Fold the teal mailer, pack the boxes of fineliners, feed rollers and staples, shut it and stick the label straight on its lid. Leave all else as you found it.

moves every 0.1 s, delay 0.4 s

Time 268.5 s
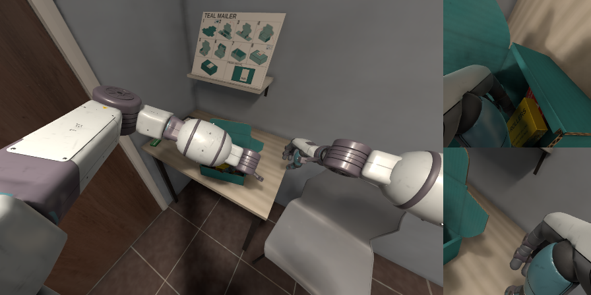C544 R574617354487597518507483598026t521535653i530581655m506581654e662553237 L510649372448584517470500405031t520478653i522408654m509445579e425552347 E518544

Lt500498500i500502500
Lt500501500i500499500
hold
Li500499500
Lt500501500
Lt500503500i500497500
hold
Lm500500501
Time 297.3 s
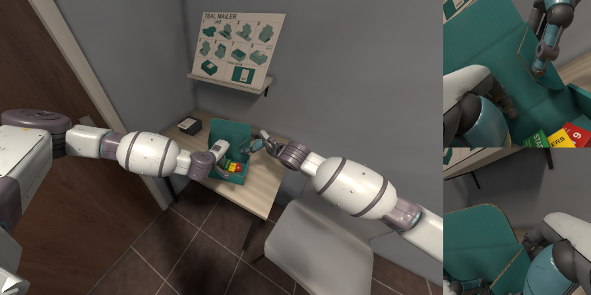C544 R530619382426562528529492595049t521520653i530591655m506589654e640590256 L508637378518589543466546418029t521476653i522406655m509446593e381559327 E518544

R502501498t500506500 Lt500506501
R503500497t500506500 Lt500506501
R505500496t500506499
R508500494t500505499
R510500493t500505499
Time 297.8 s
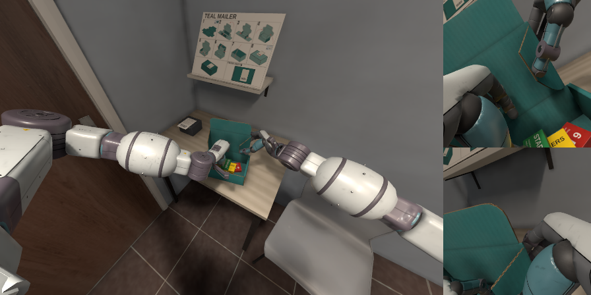C544 R531619382426562528529491595050t522519654i530589654m506589654e640590256 L508637378518589543466546418029t521476653i522407655m509446593e381559327 E518544

R511499493t500503500
R511499493t500501500e510493490
R512499493t500499500e510492490 Lt500507501
R509499494e507494492
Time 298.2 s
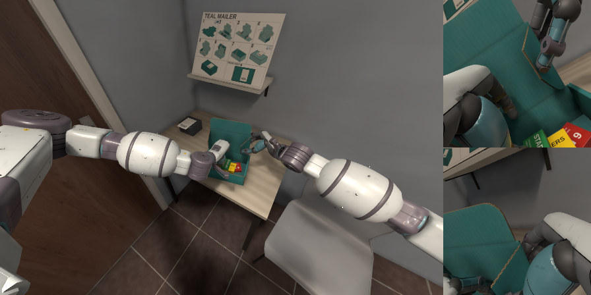C544 R533618379426562528529491595043t522525653i530589654m506589654e642590253 L508637378518589543466546418029t522476653i522407655m509446593e381559327 E518544

Re504497495
hold
Li500499500
Ri499499500
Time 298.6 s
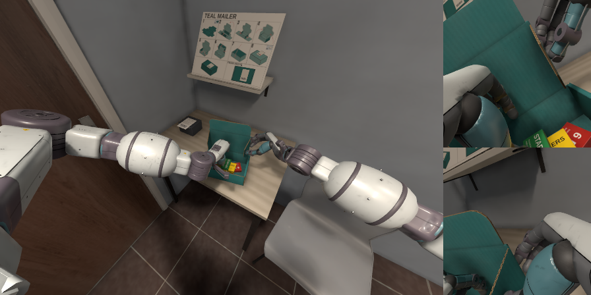C544 R537617376426562528529491595042t521527653i530590654m506589655e646587248 L508636378518589543466546418029t522476653i522407655m509446593e381559327 E518544

hold
Lt500508500
R501502502
Ri500499500 Lt499508500
Lt499508501i499499500
R500501502
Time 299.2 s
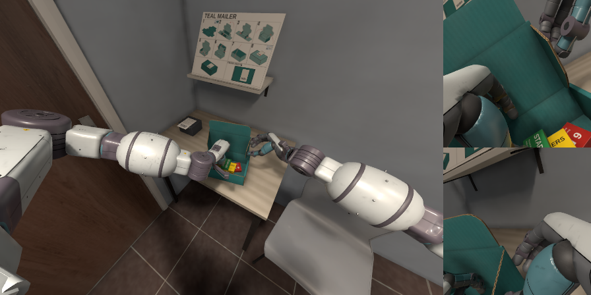C544 R538617375426562528529491595043t521526653i529590655m506589655e646587248 L508637378518589543466546418029t522476653i522407655m509446593e381559327 E518544

Ri501499500
R503499500t500501500m500498500 L499508502t500504501i500501500
R517488491t500504500m500495500 Lt500498501i501505500
R530475483499500498500m500495500 Lt500494500
R525465487495499492500t500504500i500501500m500495500e522454494 Lt500497500i501505500
R508463497492498487500t500503501e511448519 Lt499498500i500505500
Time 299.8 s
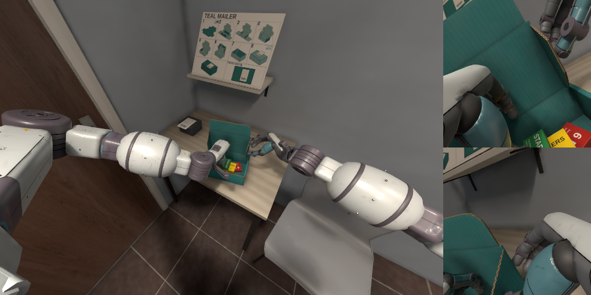C544 R538617375426562528529492595042t521526653i530589655m506589655e647586248 L508637378518588543466547418029t521476653i522407655m509446593e381559327 E518544

R494464507490498484500 Lt500499501
R488468509488497483500t500499500i500499500 Li500503500
R486467510488497483500t501512497i499490498m500495498 L499504501t500496500i501507499m500500499
R487467510489497483500t500502500i500498500m500499500 L500502499t501487497i503517496m500500496
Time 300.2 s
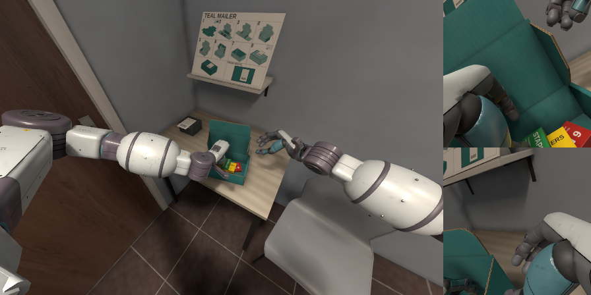C544 R547607371430567526528493596035t521531653i530589655m506583655e653572247 L508637378518588543466547418019t521469652i523413655m509446593e380559327 E518544

R487468510489498483500i500497500m500501500e478459545 L497494494t499503500i500499500m499500500
R487468510489498482500t499496501m500502501e475456544 L493484488t499507501
R486468509490498482500t501510497i500492498m500497499e471456543 L485479481t499509502m500500502
R485469509490497483500t500499500i500497500m500501500e468458541 L480481476
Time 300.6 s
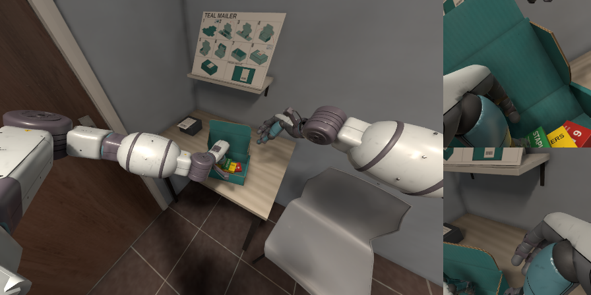C544 R544596372445582514525501597031t522533653i530587654m506581654e651559258 L508638378518588543466547418013t522465653i523417655m509446593e381559327 E518544

R485470509489497483500t500498500m500501500e465459539 L478481472499501500500
R487470509490498484500e465461534 L480481471497501501500
R492481506494499489500 L481481470495501502500
R497493503 L483482471495501502500e479484483
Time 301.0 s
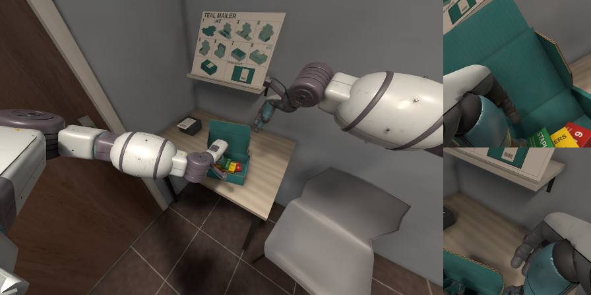C544 R540583375465594499523509597025t522536653i530583654m506581654e641543275 L505633374518588544466547419015t521467653i523417654m508446593e377557324 E518544

L490488481496501502500
L497495493498501501500
L500501500
hold
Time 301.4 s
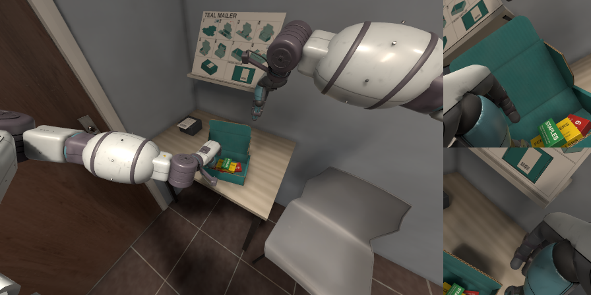C544 R536572378485598486523517596027t522534653i530582654m506582654e629528288 L497625362517590541465544417016t521468653i523416655m509446593e367552316 E518544

hold
hold
R500499498 L500499499
hold
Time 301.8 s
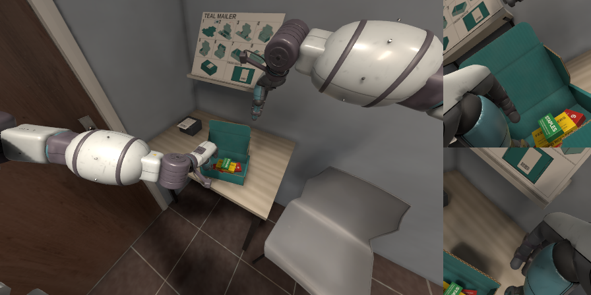C544 R535573378486598486523517596027t522534653i530582654m506582654e628528289 L493622357517591538463541416016t521468653i523416655m509446593e363550314 E518544

hold
L500500500
hold
hold
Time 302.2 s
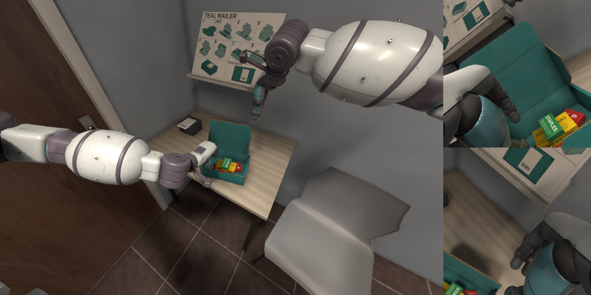C544 R535572378486598486523517596027t522534653i530582654m506582654e628528289 L493622357517591537463541416016t521468653i523416655m509446593e363549313 E518544

Lt500501500i500498501m500500501
Lt500511502i500487503m499499514
Lt500527502i502473502m498488538
Lt500535501i502463499m497453556
Lt500534497i505468496m498428545
Lt500522496i506481496m499437522
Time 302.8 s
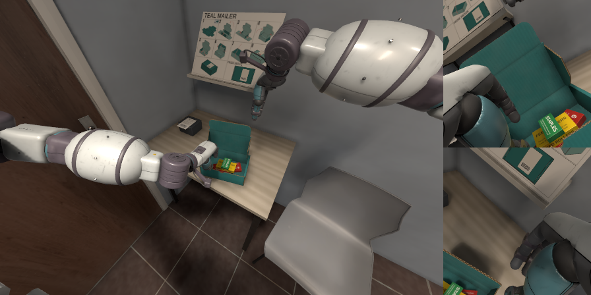C544 R535572378486598486523517596027t522534653i530582654m506582654e628528289 L493622357517591537463541416021t521470654i523412656m509446596e363549313 E518544

hold
Lm500489500
Lm500497500
hold
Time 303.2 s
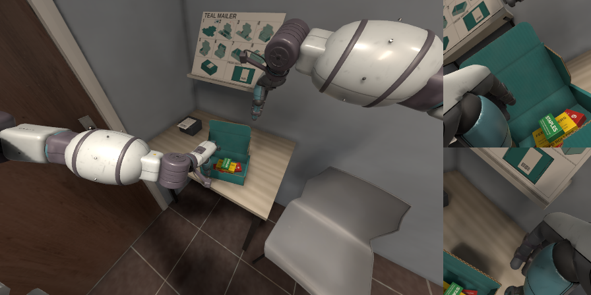C544 R535572378486598486523517596027t522534653i530582654m506582654e628528289 L493622357517591537463541416103t521507654i526376655m506391654e363549313 E518544

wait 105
L501505500t500493502i500499500m500502500
L501509500t500490502i500503500m500505500
L501512500t500487501i500506500m500508500
L501512500t500488500i500509500m500510500
L501512500t500491499i500509499m500511500
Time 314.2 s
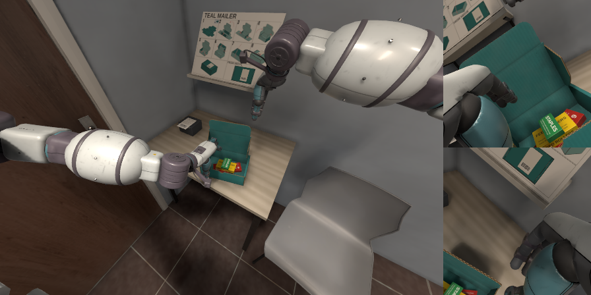C544 R535573378486598486523517596027t522534653i530582654m506582654e628528289 L493622357517591537463541416119t521514652i530375655m506370655e363549313 E518544

L501511500t500491500i500509500m500511500
L500510500t500491500i500509500m500511500
L500509500t500489500i500510500m500511500
L500508500t500489500i500510500m500511500e504501503
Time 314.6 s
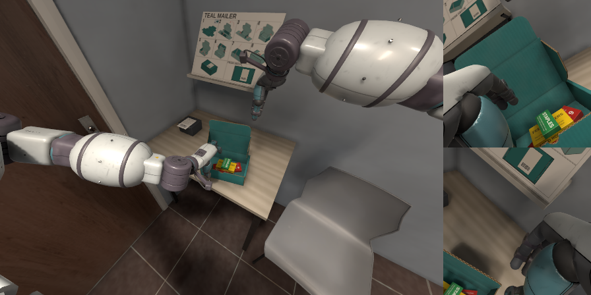C544 R535573378486598486523517596027t522534653i530582654m506582654e628528289 L494627357517591537463541416096t521498653i530383655m506380655e364552314 E518544

L501507500500500501500t500490500i500510500m500511500
L501506500t500491500i500510500m500511500
L500505500t500492500i500510500m500511500
L499506500t500492500i500511500m500511500
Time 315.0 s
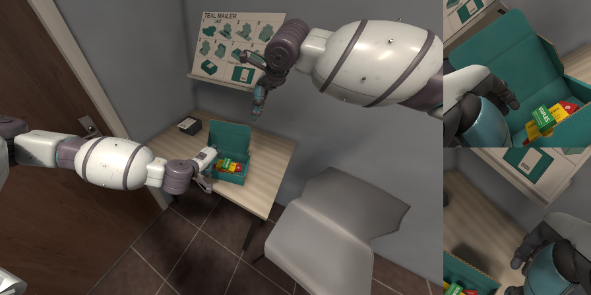C544 R535572378486598486523517596027t522534653i530582654m506582654e628528289 L494630357517591537464541416075t521489653i530394655m506392655e365554314 E518544

L499505500t500491500i500511500m500511500
L500505500t500491500i500507500m500511500
L500504500t500491500i500507500m500506500
L500505500t500497500m500504500
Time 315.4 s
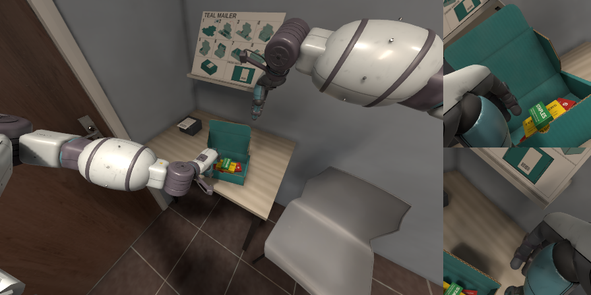C544 R535572378486598486523517596027t522534653i530582654m506582654e628528289 L494632357516591537463541416050t521477653i530406655m506406655e366554315 E518544

L500505500i500502500m500501500
L500505500t500495498i500506498m500503499
L500505500t500498500i500501500m500501500
L500505500
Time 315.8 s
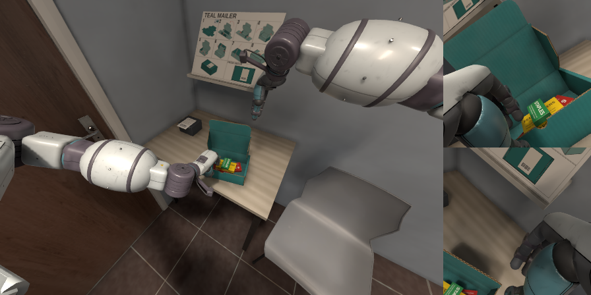C544 R535572378486598486523517596027t522534653i530582654m506582654e628528289 L494634357516591537463541416028t521467653i530417655m506419655e366555316 E518544

L501505500
L501504500
L500505500
L499505500
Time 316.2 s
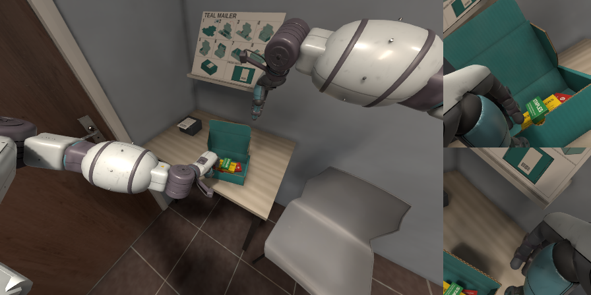C544 R535572378486598486523517596027t522534653i530582654m506582654e628528289 L494637357516591537463541416020t521463653i530423654m506421654e367556316 E518544

L500505500
L500505500
L500505500
L500505500
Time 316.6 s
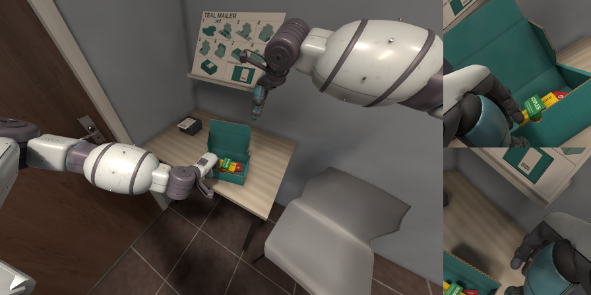C544 R535572378486598486523517596027t522534653i530582654m506582654e628528289 L494638357516591537463541416023t521464653i530421655m506421655e367557316 E518544

L500504500
L500503500
hold
hold
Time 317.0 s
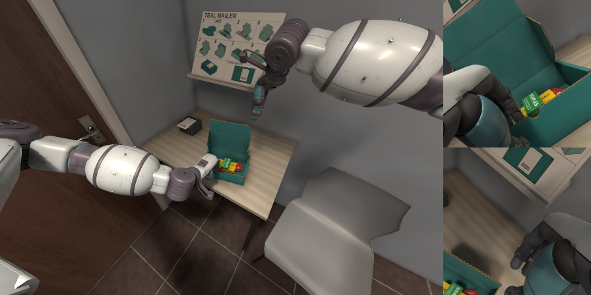C544 R535572378486598486523517596027t522534653i530582654m506582654e628528289 L494641357516591537463540416023t521464653i530421655m506421655e367559316 E518544

hold
Lt500496500i500505500m500504500
Lt500495500i500507500m500506500
Lt500495500i500507500
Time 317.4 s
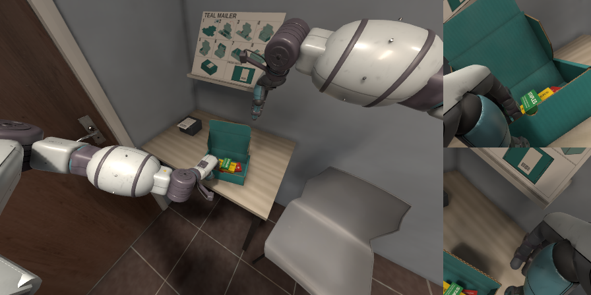C544 R535572378486598486523517596027t522534653i530582654m506582654e628528289 L494642357516591537463541416023t521464653i530421655m506421655e368559316 E518544

Lt500495500i500507500m500506500
Lt500495500i500507500m500506500
Lt500495500i500507500m500506500
Lt500495500i500504499m500506500
L500500500t500499499i500505498m500501499
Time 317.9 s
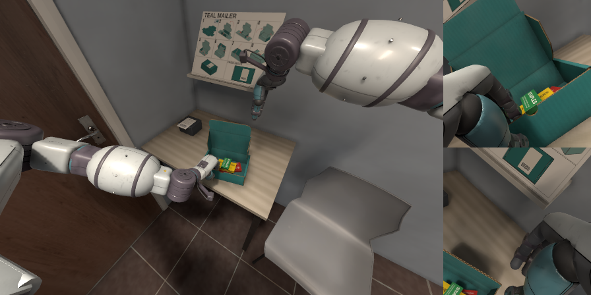C544 R535572378486598486523517596027t522534653i530582654m506582654e628528289 L494642357516591537463541416010t521458653i530428655m506427655e368559316 E518544

Lt501488496i500512496m500503498
Lt503476491i499519493m501506496
Lt504468486i499523489m501509495
hold
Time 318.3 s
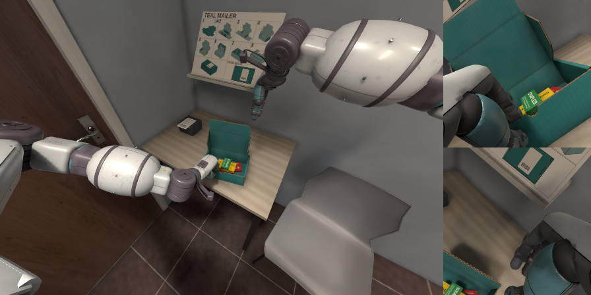C544 R535572378486598486523517596027t522534653i530582654m506582654e628528289 L494642357516591537463540416002t521455654i530432656m506433655e368559316 E518544

Lt504468486i500523490m500509496
Lt504469487
hold
hold
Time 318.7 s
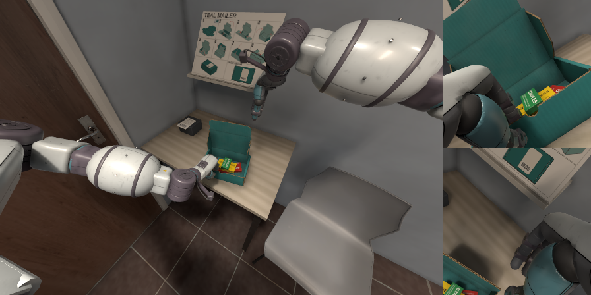C544 R535572378486598486523517596027t522534653i530582654m506582654e628528289 L494642357516592537463540416000t521453653i528435655m506435653e368559316 E518544

hold
L500501500
L500503500
L500505500
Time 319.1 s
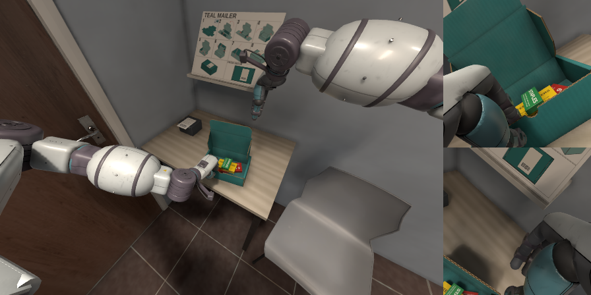C544 R535572378486598486523517596027t522534653i530582654m506582654e628528289 L494642357516592537463540416000t521453653i527435655m505435654e368559316 E518544

L500507500
hold
hold
R500501501
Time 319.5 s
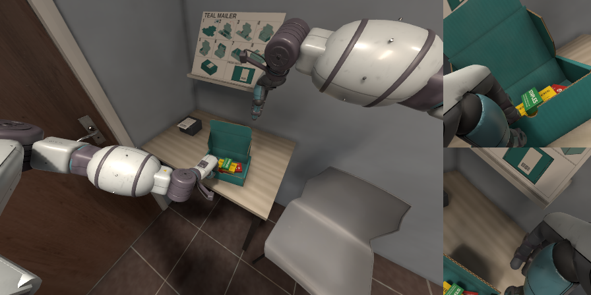C544 R535572378486598486523517596027t522534653i530582654m506582654e628528289 L494642357516592537463540416000t521453653i527435655m505435654e368559316 E518544

hold
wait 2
R493503505498501501500 L500506501499500500500
R485506508497502501500 L501506502497500501500
R480508510497502501500 L501505504496500501500
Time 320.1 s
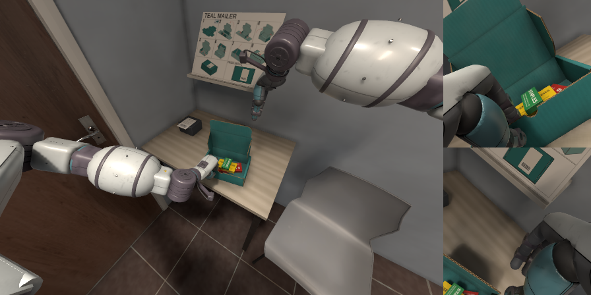C544 R535572378486598486523517596027t522534653i530582654m506582654e628528289 L494642357516591537463540416000t520452653i527435655m505435654e368560316 E518544

R480508510497502500500 L501505504496500501500
R482508509497502501500 L501505503496500502500
R483507509497502501500 L501505503497500502500
R489505506 L501505503498500501500
hold
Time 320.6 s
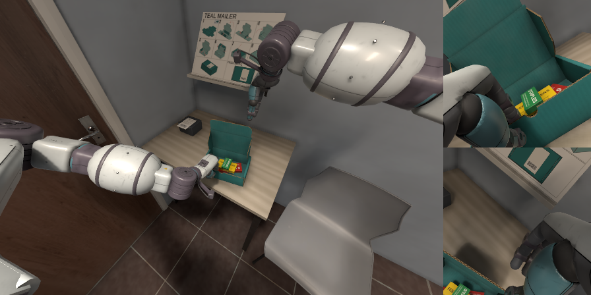C544 R529575380484597483525521595027t522534653i530582654m506582654e622529294 L494642358515593533463537415000t520452653i527435655m505435654e368558317 E518544

R500501501
hold
hold
hold
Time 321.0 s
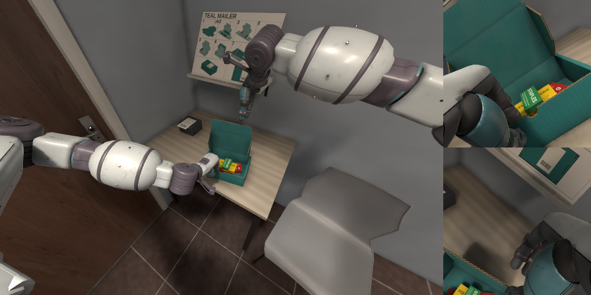C544 R524577383483596480527524593027t522534653i530582654m506582654e617530298 L495642358513594530462533413000t520452653i527435655m505435654e369557318 E518544

R500501502
R501501502
Re501496499
hold
hold
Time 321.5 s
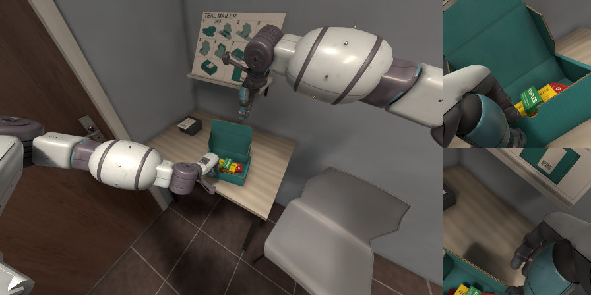C544 R524577383483597480527524593027t522534653i530582654m506582654e617530298 L495642358513595530462533413000t520452653i527435655m505435654e369557318 E518544

hold
R497507500498500500500t500502500i500497500m500497500
R494513499496500501500t500504500i500496500m500496500
R493517501496499501500i500496500m500496500
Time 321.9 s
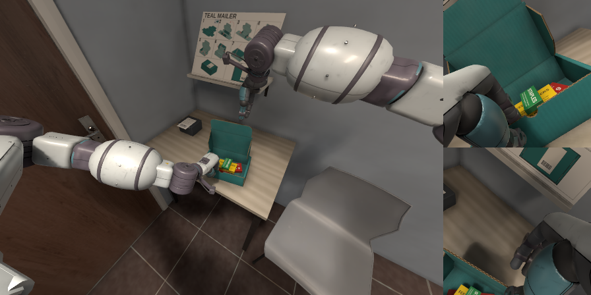C544 R524577383483597480527524593027t522534653i530582654m506582654e617529298 L495642358513595530462533413000t520452653i527435655m505435654e369557318 E518544

R495515503497499501500i500496500m500496500
R496511499t500503500i500496500m500496500
R496507493i500496500m500496500
R496505489t500503500i500496500m500496500
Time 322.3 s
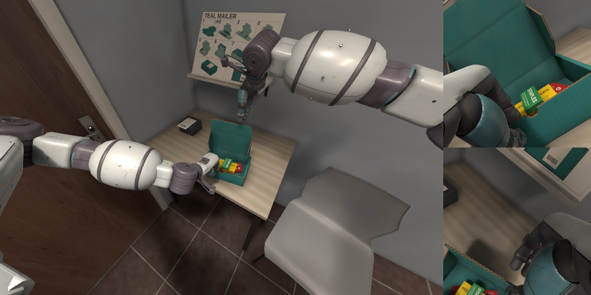C544 R522580382482596477526527593022t522537653i530579654m506579654e616531299 L495642358513595530462533413000t520452653i527435655m505435654e369557318 E518544

R496504487t500503500i500496500m500496500
R496504488i500495500m500496500
R496504489t499503500i500495500m500495500
R496504490t499503500i500495500m500495500e503499498
